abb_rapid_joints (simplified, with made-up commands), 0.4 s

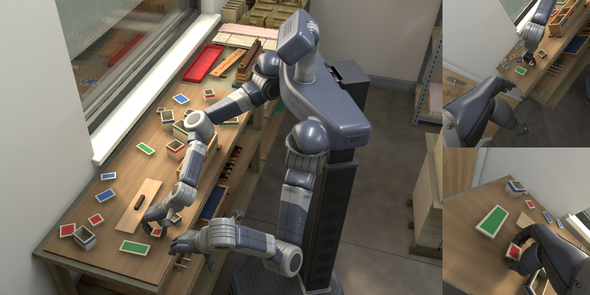R joints -12 65 -87 54 30 -82 100, 554 73 829, 0 0 -100, 90 -43 0, 31, tips 15 24 124, 24 70 126, 6 70 125, -10 40 61, -21 40 55. L joints 57 49 -25 93 66 -115 -47, 442 361 1031, 0 0 -100, -64 76 0, 96, tips 15 12 123, 21 -106 124, 4 -106 125, -13 -107 122, -28 -104 102. Torso joints 603. Base. Camera 497 1165 2117, -13 -75 -64, -98 18 -2
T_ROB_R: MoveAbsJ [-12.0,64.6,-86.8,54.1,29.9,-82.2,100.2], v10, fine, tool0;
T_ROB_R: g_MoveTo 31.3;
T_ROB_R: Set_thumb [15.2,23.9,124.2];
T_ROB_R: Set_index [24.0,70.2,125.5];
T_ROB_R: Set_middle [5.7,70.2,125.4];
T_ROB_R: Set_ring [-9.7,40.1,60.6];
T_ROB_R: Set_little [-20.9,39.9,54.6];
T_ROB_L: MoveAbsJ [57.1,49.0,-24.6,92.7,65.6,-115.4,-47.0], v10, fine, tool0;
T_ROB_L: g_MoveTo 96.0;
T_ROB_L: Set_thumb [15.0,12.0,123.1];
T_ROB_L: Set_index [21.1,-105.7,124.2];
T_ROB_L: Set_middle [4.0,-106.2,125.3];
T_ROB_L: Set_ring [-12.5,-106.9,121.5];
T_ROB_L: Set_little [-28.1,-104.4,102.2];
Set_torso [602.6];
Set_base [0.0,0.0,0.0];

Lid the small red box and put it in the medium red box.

T_ROB_R: MoveAbsJ [-10.1,67.1,-87.3,57.8,32.0,-84.9,99.9], v80, fine, tool0;
T_ROB_R: g_MoveTo 16.3;
T_ROB_R: Set_thumb [17.0,45.0,118.3];
T_ROB_R: Set_index [22.6,57.9,122.6];
T_ROB_R: Set_middle [5.3,59.0,122.0];
T_ROB_R: Set_ring [-9.6,41.1,56.8];
T_ROB_R: Set_little [-21.1,40.7,52.0];
Set_base [0.0,-0.1,0.0];
